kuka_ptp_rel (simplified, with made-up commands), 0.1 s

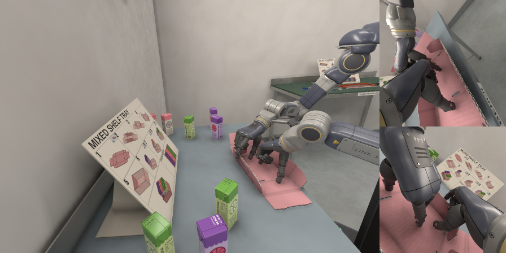R joints 32 36 -67 91 23 -45 13, 578 -14 917, 33 20 -92, 79 47 38, 40, tips 15 9 125, 15 86 125, 6 44 74, -10 40 66, -22 39 60. L joints 37 48 -72 89 63 -66 -48, 510 50 894, 25 3 -97, -14 99 0, 68, tips 16 11 122, 15 -102 124, 6 -43 74, -10 -40 67, -21 -39 60. Torso joints 602. Base. Camera 774 585 1293, 1 -93 -37, -100 2 -7

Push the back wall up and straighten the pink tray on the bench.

R: PTP_REL {A1 0.44, A2 -0.87, A3 -0.22, A4 -0.15, A5 -0.27, A6 1.18, A7 -0.43}
R: GRIP(39.5)
L: PTP_REL {A1 0.21, A2 1.03, A3 0.70, A4 1.08, A5 0.71, A6 -1.30, A7 0.78}
L: GRIP(60.8)
